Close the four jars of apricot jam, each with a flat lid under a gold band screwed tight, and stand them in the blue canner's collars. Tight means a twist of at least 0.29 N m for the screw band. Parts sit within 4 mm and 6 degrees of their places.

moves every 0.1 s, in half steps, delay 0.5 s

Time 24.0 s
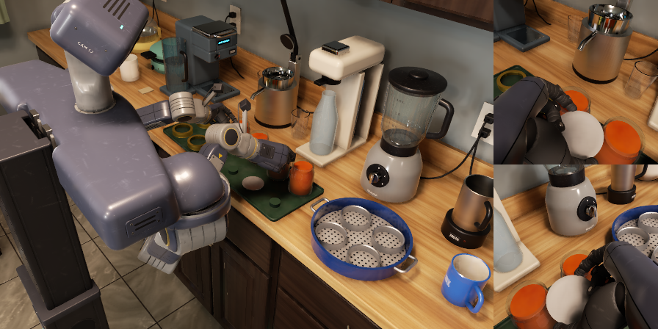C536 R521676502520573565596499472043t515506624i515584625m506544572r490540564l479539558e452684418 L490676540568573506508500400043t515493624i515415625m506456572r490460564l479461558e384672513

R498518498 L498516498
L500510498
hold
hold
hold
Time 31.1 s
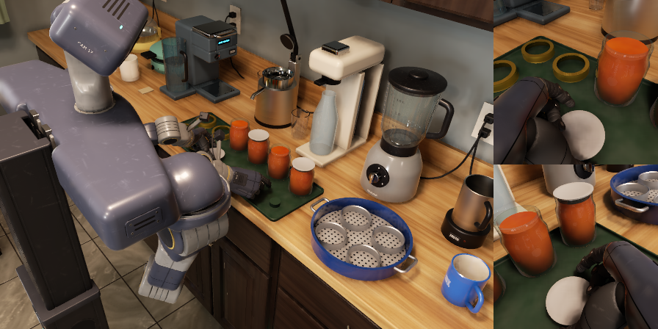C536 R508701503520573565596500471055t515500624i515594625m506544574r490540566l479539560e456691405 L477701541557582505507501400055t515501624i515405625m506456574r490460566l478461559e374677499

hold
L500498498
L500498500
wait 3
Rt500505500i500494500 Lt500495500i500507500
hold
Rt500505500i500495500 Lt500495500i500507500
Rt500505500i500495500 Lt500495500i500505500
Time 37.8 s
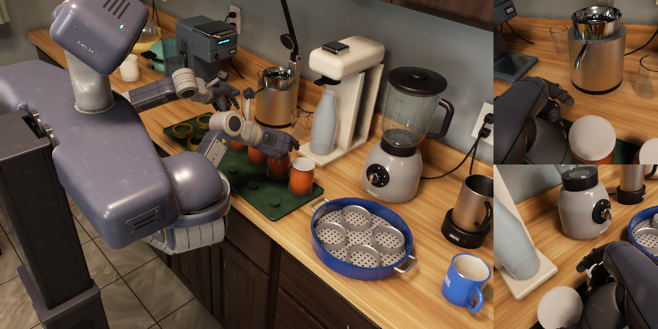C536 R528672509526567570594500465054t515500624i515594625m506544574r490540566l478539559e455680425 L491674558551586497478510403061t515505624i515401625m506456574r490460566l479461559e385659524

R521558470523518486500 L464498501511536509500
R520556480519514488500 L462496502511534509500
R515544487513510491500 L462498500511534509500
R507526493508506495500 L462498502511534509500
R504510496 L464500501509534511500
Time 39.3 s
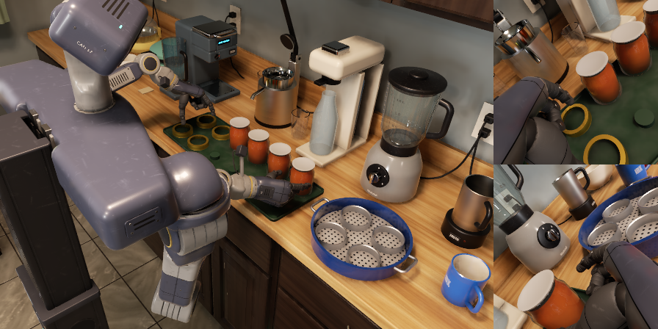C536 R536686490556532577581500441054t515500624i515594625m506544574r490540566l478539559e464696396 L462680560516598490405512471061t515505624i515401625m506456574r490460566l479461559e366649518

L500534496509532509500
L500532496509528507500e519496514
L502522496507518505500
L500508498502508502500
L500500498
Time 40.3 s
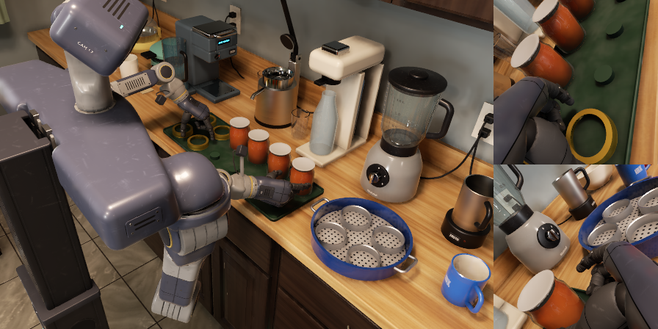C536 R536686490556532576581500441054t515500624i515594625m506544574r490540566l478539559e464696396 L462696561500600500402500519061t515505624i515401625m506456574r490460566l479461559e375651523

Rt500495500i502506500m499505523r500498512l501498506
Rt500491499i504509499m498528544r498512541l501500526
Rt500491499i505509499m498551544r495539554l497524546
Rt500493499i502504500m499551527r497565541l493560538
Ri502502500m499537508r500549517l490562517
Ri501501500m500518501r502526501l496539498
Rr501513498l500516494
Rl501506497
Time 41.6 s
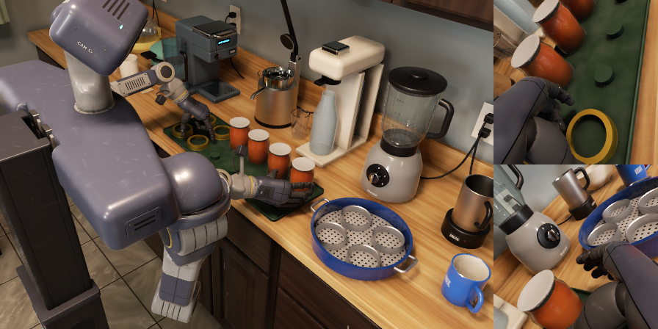C536 R536686490556532576581500441096t515488623i521606624m504606626r488604623l472603603e464696396 L462696561500600500402500519061t515505624i515401625m506456574r490460566l479461559e375651523

R525514532e494488539 L500508498
R523510528l500503498e499488536
R516508521m500499500e500490526
R511504511t500502500i501508498e500494518
R504502504t500509501i500505499m500497500
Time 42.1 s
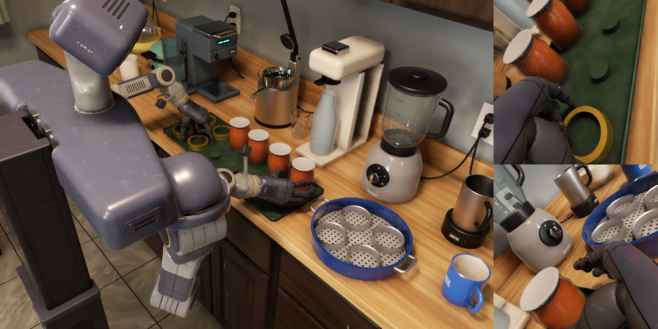C536 R540689494556531577581500441086t515496624i520595627m504600625r488600622l472601604e462694403 L462700560500600501402499519061t515505624i515401625m506456574r490460566l479461559e376653522

Rt500499500i500503498m500500501l500497502
R500498498t500497500m500501500l500497502
Ri500498499m500501500
Rl500496502 Lt500495500i500506500
Lt500487500i500513500
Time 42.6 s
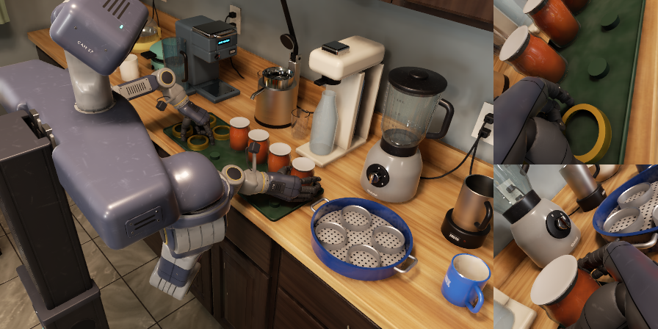C536 R545691501556531577581500441085t515497624i521598627m504597625r488598622l472604602e462692409 L462701560500600501402499519061t515505624i515401625m506456574r490460566l479461559e376653522

Lt500495501i500503501
Lt500493501i500507501m500500499r500500499
Lt500487500i500514500m500500497r500500497l500500498
Lt501479499i501522499
Lm500500497r500500497l501500497
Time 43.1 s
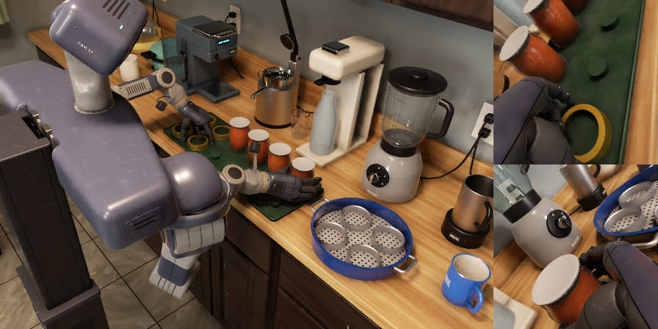C536 R545691501556531577581500441086t515496625i521597625m504597625r488598622l472599605e462691409 L462701560500600501402499519056t515502624i515405625m506456574r490460566l479461559e376653522

Lm500500497r500500497
Lm500500497l501499498
Lt500481499m500500497r500500497l500500498
Lm500500497l500500498
Rt500503500i500495500m500496500r500497500l500487504 Lm500500497r500499497l500500498
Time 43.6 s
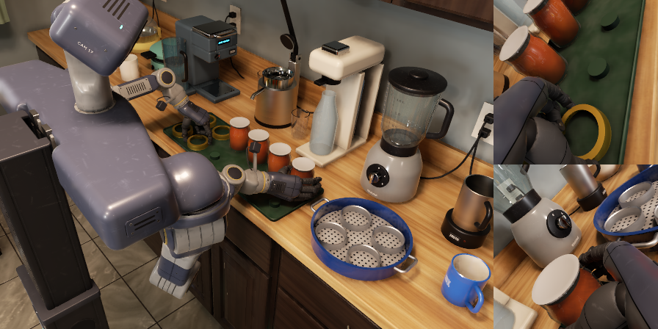C536 R545691501556531577581500441086t515496625i521597625m504597625r488598622l472598605e462691409 L462701560500600501402499519046t515495625i515412626m506456571r490460563l479461557e376653522

Rt500511500i500487500m500488500r500489500l500486504
Rt500511500m500488500r500489500 Lm500500497r500499498l500499498
Rt500510500i500490500m500489500r500489500
Rt500497500m500499500r500496500
Rt501513500i500493500m500497499r500499500l500499500 Lm500499499r499499499l500499499
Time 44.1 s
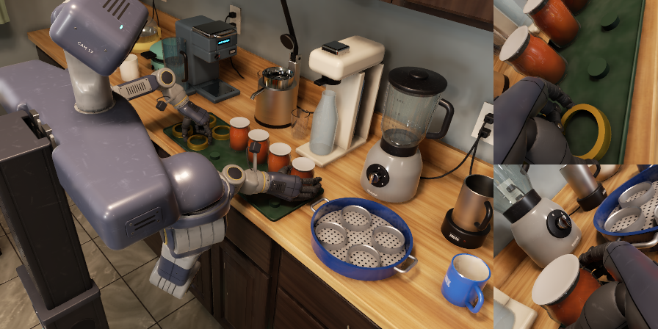C536 R545691501556531577581500441086t515496625i521597625m504597625r488598622l472598606e462691409 L462701560500600501402499519046t515495625i515412626m506456566r490460559l479460554e376653522

Rt502530497i500487499m500493499r500497500
Rt503544492i500481498m500490498r500496499
Rt502541492r500495499 Lr500498499
Rt503542491i499478497m500486498l500497500 L500486496
Rr500494500 L500470496
Rl500498500 L500450498500498500500
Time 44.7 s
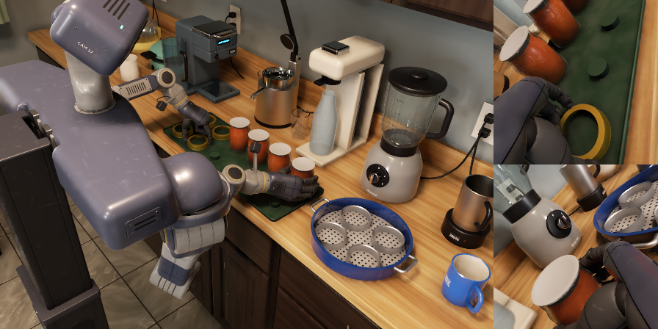C536 R545691501556531577581500441065t515504625i521584625m504586625r488586622l472584609e462691409 L462701560500600501402499519046t515495625i515412626m506455563r490459557l478459552e376653522

Rt502541491 L500432498500494500500e493466511
R500490496502498500500 L500416496500490500500e489456511
R497482494502496500500t501537493i500479497m501488498l501499500 L502402496500484500500e489452511
R491472491500492500500t501535494i500481498 L509400487500474500500e489450509
R482470484500490500500t501533495i501482498m501489499r501495500 L517408472500468500500e491452507
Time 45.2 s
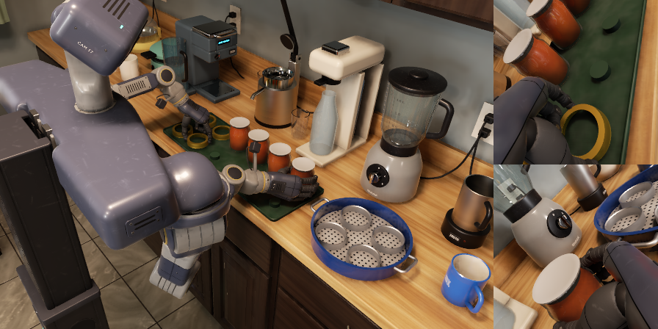C536 R545691501556531577581500441063t516507625i520584625m504586625r488586621l472582609e462691409 L462697560500600501402499519046t515495625i515412626m506455563r490457556l478458551e375651523

R471476473502488500500t501532495i500483498 L537442446500464500500e497462506
R458488464500488500500t501531495l500499500 L557476424500462500500e509472511
R450496459500488500500r500496500 L568494413500464498500e522470518
R448498457500486498500t501530496m500490499 L568498413500464498500
R450496461500488498500t502535494i500482498m500489498r500495500 L566498413498462498500
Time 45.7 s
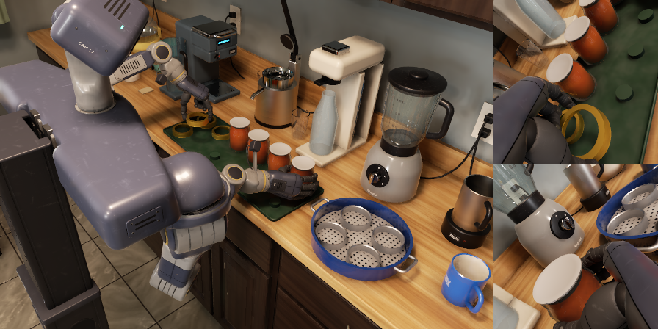C536 R543688501553531579583500444063t515507625i520584625m504586625r487586622l472582609e462693406 L463673559499600501400499502046t515495625i515412626m506455563r490457556l478458551e372637526

R457498466500490500500t503536494 L568498413498460498500
R463502473i500481498 L568498413500462500500e602464539
R474506478500496500500l500498500e529500469 L566498415500462500500e622466533
R485510487 L566498415500462498500e635472521
R497512492 L566498413500462498500
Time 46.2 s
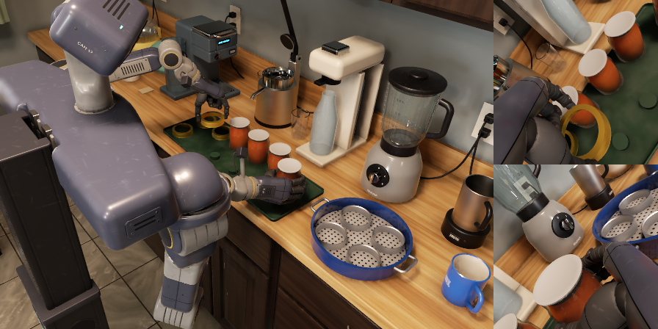C536 R531686491543531585589499455063t514506624i520583625m503586625r487586622l472582609e469698387 L480668539499600501405500468046t515495625i515412626m506455563r490457556l478458551e380629531

R498508496 L566498413500462500500
L566498413500462500500e662486469
L566500413500462500500e652488454
L565498418500464500500e637492441
L555498426500470500500e609488440
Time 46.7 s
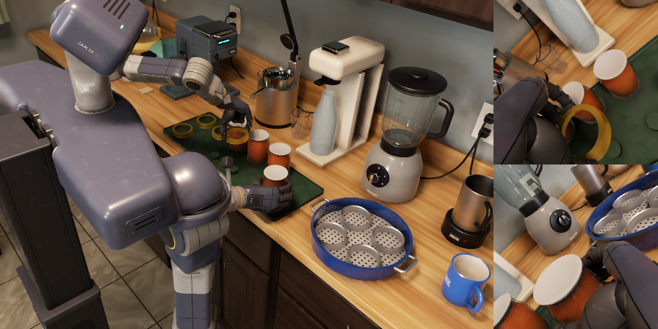C536 R523688486539531587591500459063t515506624i520583625m503586625r487586622l472581609e476698379 L499668516500600500423500437046t515495625i515412626m506455563r490457556l478458551e414620538

Rt500536494r501495500l499499500 L544500438500476500500e581476444
L532498455500482498500e556476455
L519498470500482498500e537472464
L509500485498450500500e541452450
Rt499536494l500501500 L502500496498412500500e551436427
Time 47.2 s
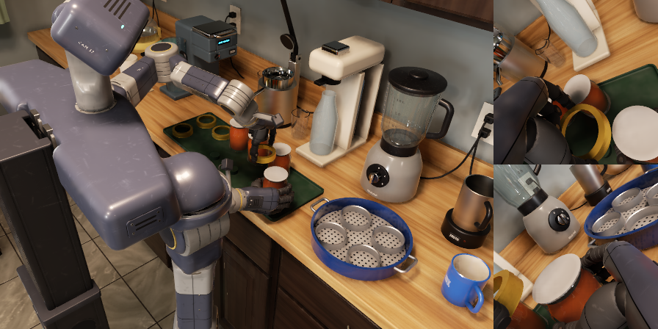C536 R523688486539531587591499459063t516506625i521583625m504586625r487586622l472581609e476698379 L517668493500600500449500414046t515495625i515412626m506455563r490457556l478458551e453617526

L500498498500394500500e548438417
L500496498500392500500e542452418
Rt498536494l501498500 L498496498500392500500e538480430
L498496498500398500500e531504447
L498498500500438500500
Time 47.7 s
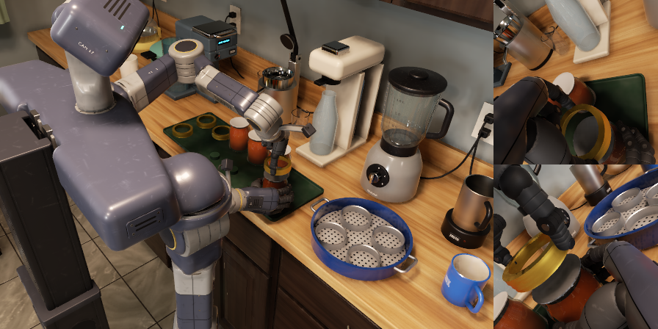C536 R523688486539531587591499459063t516506625i521583625m504586625r488586622l472581609e476698379 L524668485500600500484499401046t515495625i515412626m506455562r490457556l478458551e467605511

L498500500500480500500
hold
hold
hold
hold
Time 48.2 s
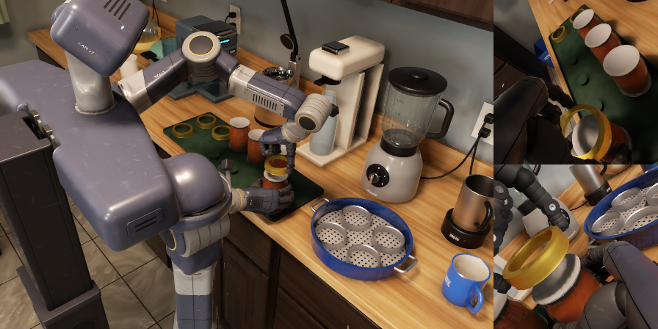C536 R523688485539531587591499459063t516506625i521583625m504585625r488585622l472581609e476698379 L524667484500600500573500431046t515495625i515412626m506455562r490457556l478458551e476600495

L494510499
L490524499
L492528501
L494528501e504510500
L496522498
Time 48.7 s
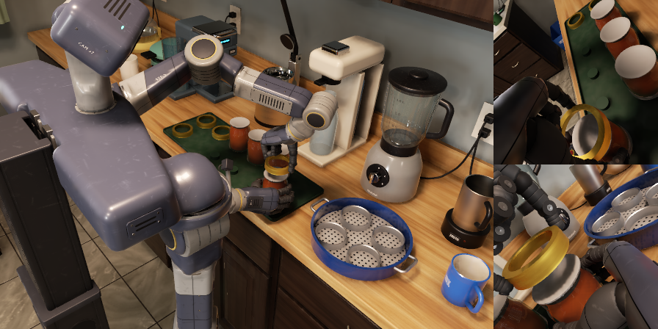C536 R523688485539531587591499459063t516506625i521583625m504585625r488586622l472581609e476698379 L524668485500600500575500434046t515495625i515412626m506455563r490457556l478458551e476601495

L498514498
L498506498
L498502498498506500500
L498502498498546500500
L500502500500588500500e478464518
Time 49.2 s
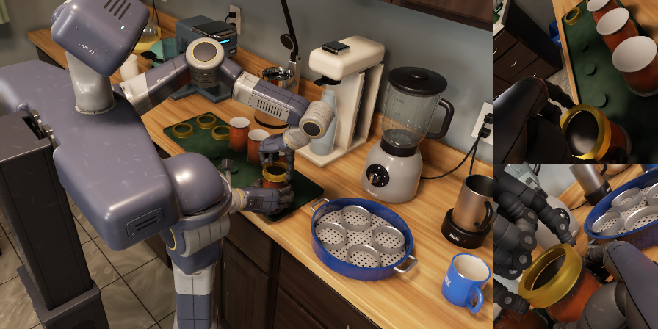C536 R523688486539531587591499459063t516506625i521583625m504585625r488586622l472581609e476698379 L523675485500600500575500434046t515495625i515412626m506455563r490457556l478458551e476603496

Rt497536494m501489499l499499500 L498502498500606500500
L498502498500610500500
L498504500500612500500e450484563
L498504500500612500500e441506578
L498504498498610500500e430520585
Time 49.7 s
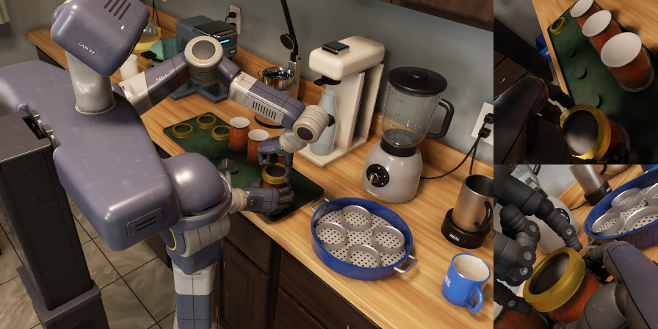C536 R523688485539531587591499459063t516506625i521583625m504585625r488586622l472581609e476698379 L523675485500600500549500413046t515495625i514412626m506455563r490457556l478458551e474600498

L498502498498610498500
L498502498500612498500
L498502498500608498500
L498502498498594498500e424516547
L498502498498580500500
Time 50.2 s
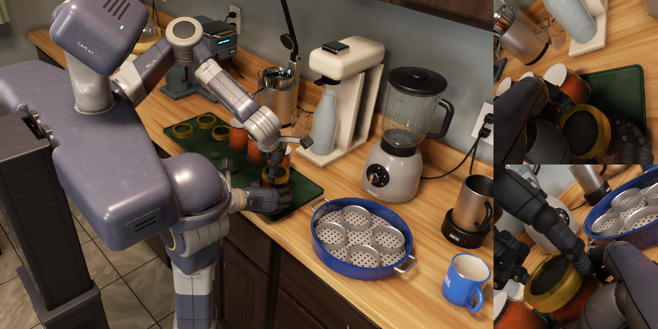C536 R523688485539531587591500459063t515506625i521583625m504585625r488586622l472581609e476698379 L523676485499600500449499414046t515495625i514412626m506455563r490457556l478458551e459597515

L498504498500572500500
L498502498500568500500
L498502500500566500500
L500502500498566498500e482576522
L498502500498570500500e494608517
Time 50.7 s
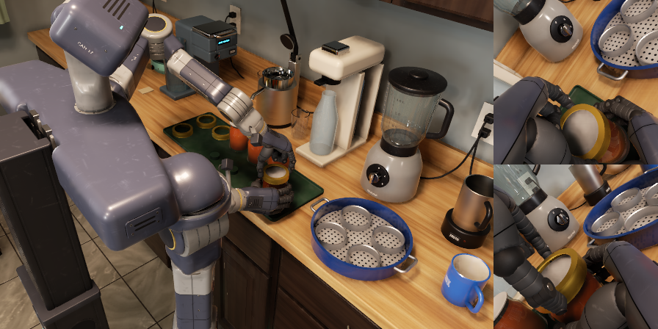C536 R523688485539531587591500459063t515506624i521583625m504585625r488586622l472581609e476698379 L523676485499600500401499490046t515495625i515412626m506455563r490457556l478458551e438600530

L498502500500578500500t499481499
L500502498500584500500
L500502498500594500500
L498502498500604502500e581526462
L498504498500610502500
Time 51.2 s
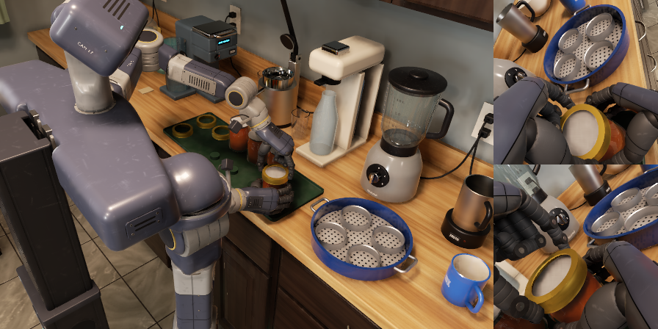C536 R523688485539531587591500459063t515506624i521583625m504585625r488586622l472581609e476698379 L523676485500600500415500552046t515495625i515412626m506455563r490457556l478458551e433618535

Ri500482498l501499501 L500502498500606500500e593492443
L500502498500568500500
hold
L498500500500504500500
hold
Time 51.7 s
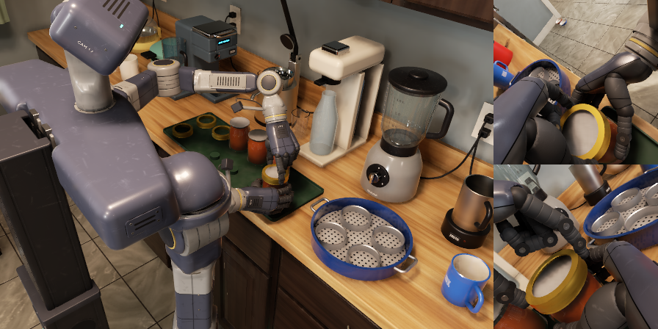C536 R523688485539531587591500459063t515506624i521583625m504585625r488586622l472581609e476697379 L523676485500600500490500599046t515494625i515412626m506455563r490457556l478458551e449630528

hold
Lt500485500i502515500
Lt500494500i501506500
Lt500501500i500499500
Lt500502500i499498500
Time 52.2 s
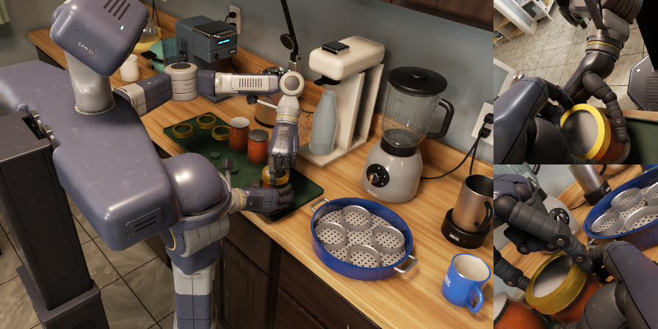C536 R523688485539531587591500459063t515506625i521583625m504585625r488586622l472581609e476698379 L523676485500600499520501598046t514494625i515412626m506455563r490457556l478458551e457629523

Lt500503500i499497500
L498500498t500504500i500497500
Lt500505500i500495500m500501505r500501502l500501503
Lt500505500m500501506r500502506
Lm500500506r500502504l501502506
Li500499500m500500506r500503504
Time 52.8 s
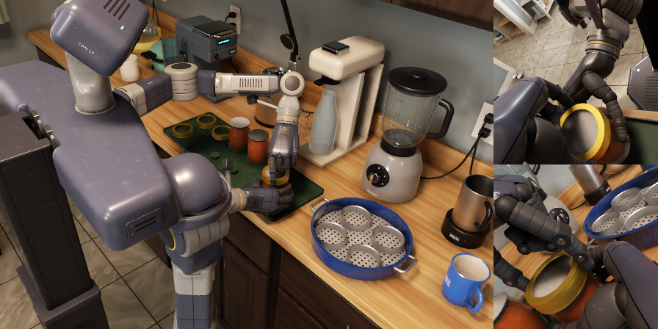C536 R523688485539531587591500459063t515506624i521583625m504585625r488586622l472581610e476698379 L523676485500600499520501598050t514497625i515409626m506455563r490457556l478458551e457629523

Lm500500505r500502504l500500503
Rt499536494l500499500 L500496498502486502500m500501504l500500502
L500494498504468502500l500500502
L498496498502438500500m500500501r500499502
L498498498502410500500m500500501e420498548
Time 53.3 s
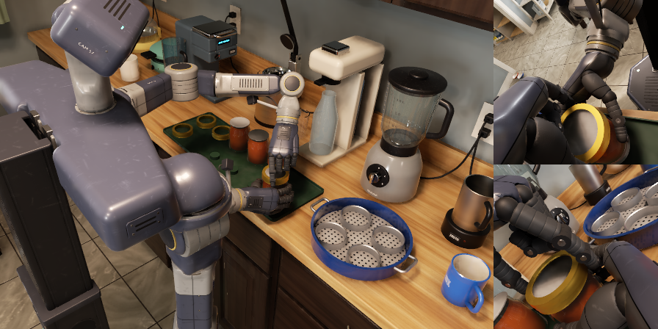C536 R523688485539531587591500459063t515506624i521583625m504585625r488586622l472581610e476698379 L523677485500600499520501598058t514503625i515404626m506456570r490460561l479461557e457629523

L498498500500400500500
L498496500500400498500e427468535
L498496496500408498500e444442523
L498498496500420498500
L500500498500426498500e482426500
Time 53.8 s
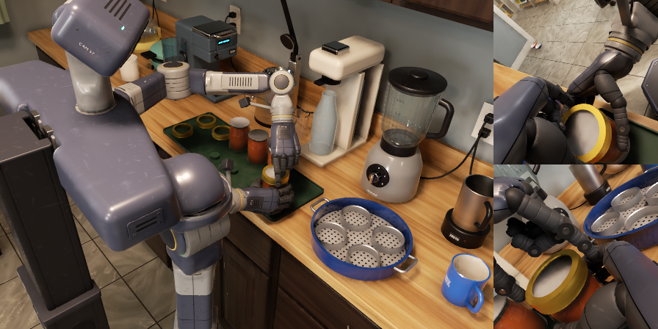C536 R523688485539531587591500459063t515506625i521583625m504585625r488586622l472582609e476698379 L523676485499600501475498597058t514503625i515403626m506456574r490460565l478461559e446629529

L500498498500430498500
L498498496500432500500e511440485
L498500496500434500500e517482490
L500500498500426500500e531512491
L500498500502416500500
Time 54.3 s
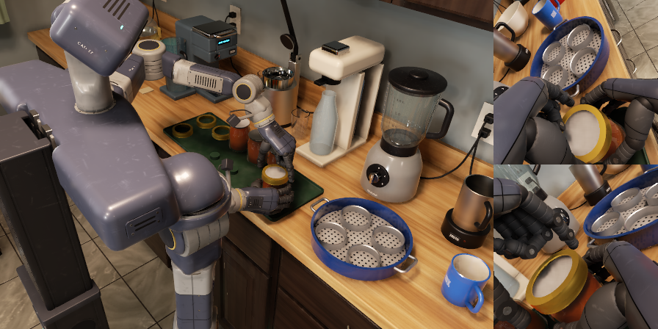C536 R523688485539531587591500459063t515506625i521583625m504585626r488586622l472582609e476698379 L523676485499600501411499546058t514503625i515403626m506457574r490460566l478461559e433614535

L502496498502410498500
L500498498502402498500e580494456
L500500498502394500500
L500502498502392502500e592506435
L500502498502394502500
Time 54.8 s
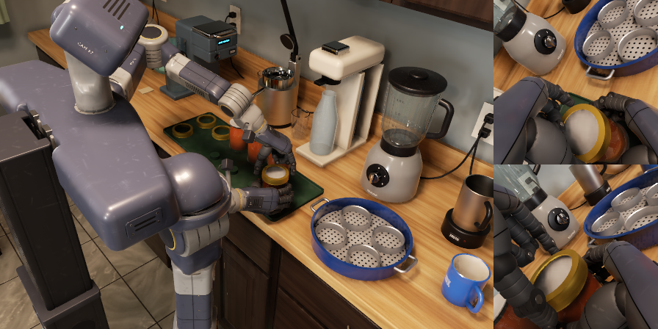C536 R523688485539531587591500459063t515506625i521583625m504585626r488586622l472582609e476698379 L522676485499600500402499479058t514503625i515403626m506457574r490460566l478461559e440607531

L498502498502394502500e572506431
L494504497500394502500e561476422
L496500498502394502500e551462419
L498498498502394500500e543476426
L500500498500394500500e536498438
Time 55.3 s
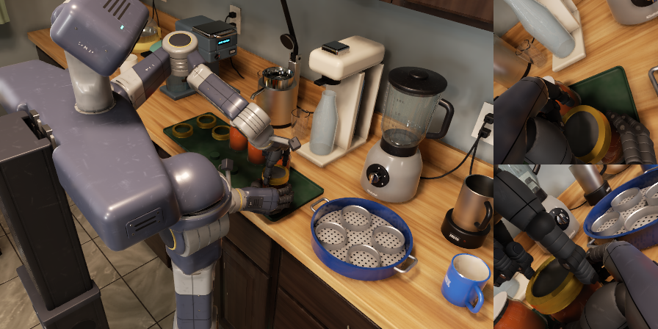C536 R523688485539531587591500459063t515506625i521583625m504585626r488586622l472582609e476698379 L523676485500600500463500407058t514503625i515403626m506457574r490460566l478461559e462608517

Rt500536494i499482497r501496499l499499500 L500500498500410500500e526512457
L498500498500454500500
L496500500500488500500
hold
hold
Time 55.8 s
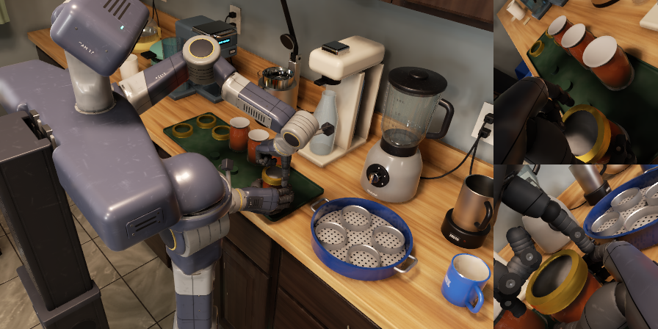C536 R523688485539531587591500459063t515506625i521583625m504585626r488586622l472582609e476698379 L523676485499600501560501420058t514503625i515403626m506457574r490460566l478461559e475603497

hold
Rt500535494i499483498m500490498r501495500l501498500
hold
hold
L496500498t500495500i500506500
L494498499498500498500t500489500i500511500
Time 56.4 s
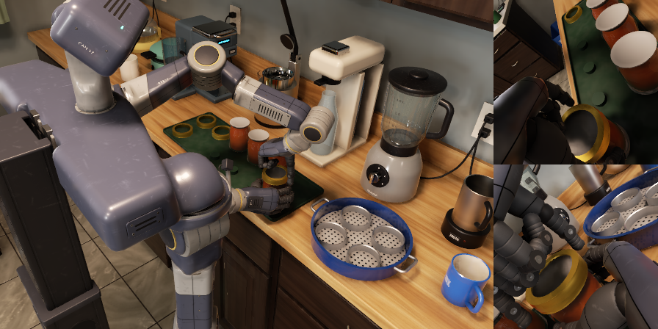C536 R523689485539531587591500459063t515506625i521583625m504585625r489586621l472581609e476698379 L523676485499600501575501434058t514503625i515403626m506457574r490460566l478461559e477605495

Li500511500
L498498500500508498500t501500500i501500500
L498500498500546500500t501495501i501504501m500500498r500500499l501500499e490478505
L498500498500588500500t500487500i501512500m500500497r500500497l501500497
L498498500500606500500t500482500i501518500m500500497e466454527
L498498500500608500500t499483500m500500497r500500497
L498500500500608500500t500482499i502519499m500500497r500500497l500500498e451486561
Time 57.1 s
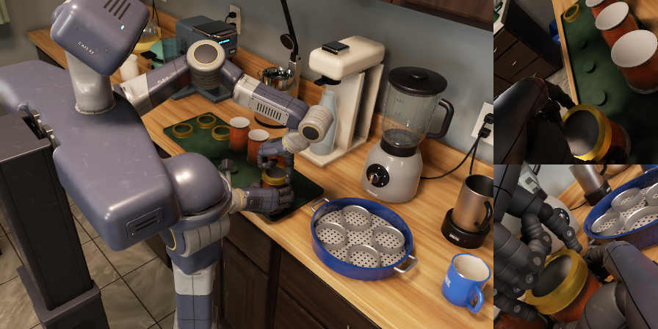C536 R523689485539531587591499459063t516506625i521583625m504585625r489586621l472581609e476698379 L522676485500600500573500432048t515497625i515411626m506457574r490460566l478461559e476604496

L498500500500608498500m500500497l500500498e443512580
L498500498500608498500t500482499m500500497r500500497l500499498e430524589
L498498498500610500500i501518499m500500497r500500497l501499498
Rt499535495r500496500 L498498498500610500500
L498498496498606500500m500500497r500499498l500499498e413508558
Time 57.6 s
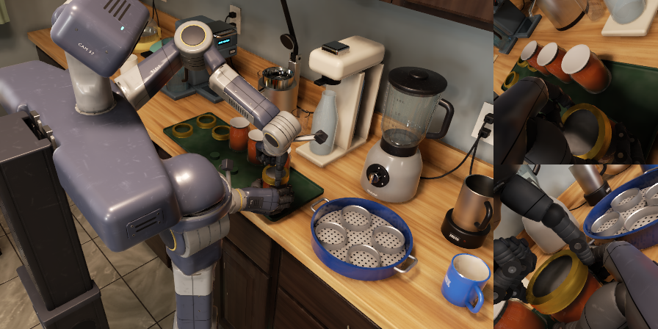C536 R523689485539531587591500459063t516506625i521583625m504585625r489586621l472581609e476698379 L522677485499600500487500401046t515495625i515412626m506456570r490460562l479461556e466595506

L498498496498592500500e426506543
L498500498498578500500
Rt499537494i500482498r500495500 L498500498498572500500m500499498r499499499l500499498e456516524
L498498498498568500500
Rt499539493i500481498m500489499 L500498498498564500500
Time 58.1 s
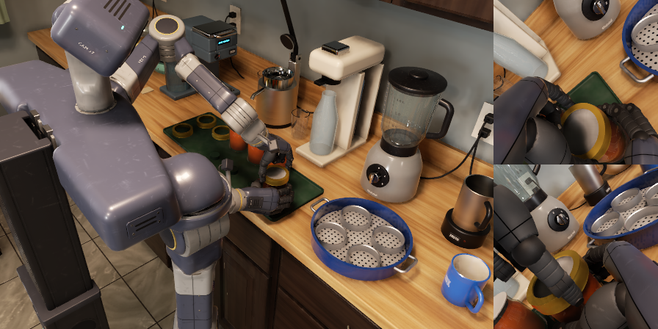C536 R523688485539531587591499459063t516506625i521583625m504585625r489586621l472581609e476698379 L522677485499600501408499461046t515495625i515411626m506456566r491460558l479459553e445599526

L500498498498562500500t500484499r500498499
L500498498498566500500
L498498498498574500500
L498498498500578500500
L498498496502588502500
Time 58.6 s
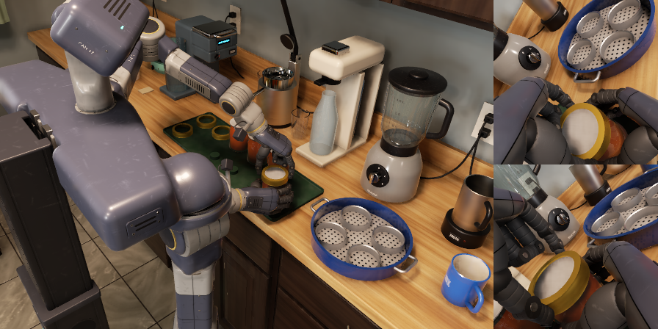C536 R523688485539531587591499459063t515506625i521583625m504585625r488585621l472581609e476698379 L522677485500600501404500529046t515494625i514411626m506455563r490459557l478458551e434605533

L500498496502602502500e577534467
Rt499538493i499482497 L500498498500610500500
L498498498500610500500e597500443
L496498496500590500500
L498498496500564500500
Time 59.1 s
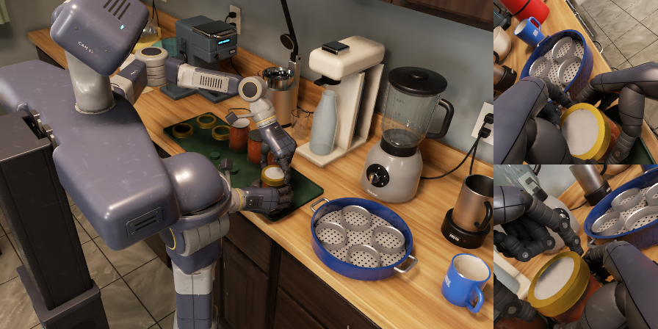C536 R523688486539531587591499459063t515506625i521583625m504585625r488585621l472581609e476698379 L522677485500600500447500585046t514495625i514411626m506455563r490457556l478458550e438626533

Rt499537494l501499500 L498498498502538500500t495483499
hold
Rt498536494i500483498m501490498 Lt492483499
Lt491483499i504518500
R498498498500500500500
